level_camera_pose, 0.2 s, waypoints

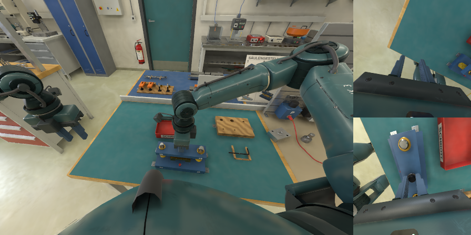R 19 407 247, -1 100 0, 9 0 100, 20. L -351 338 244, 0 100 1, 98 0 18, 38. Base. Head -10 45. Camera 520, 0 71 71, 100 0 0
R505602312499600500509500600020 L412585311500600501598500518038 B500500500 E500500

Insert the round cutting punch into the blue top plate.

R505602312499600500509500600032
